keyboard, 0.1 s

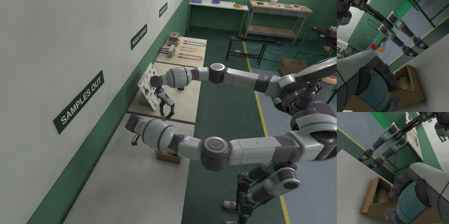R 31 952 1077, -14 94 -31, 90 0 -43, 26, tips 22 34 153, 30 80 155, 6 81 154. L -24 954 814, 0 94 34, -100 1 -4, 24, tips 22 -35 153, 30 -80 155, 6 -80 154. Base. Camera 1166, 4 65 76, 100 -6 0

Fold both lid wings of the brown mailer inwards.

R> f5 s2 x2 thumb 0 2 0 index 0 -2 0 L> f5 w2 x4 thumb 0 -2 0 middle 0 1 0
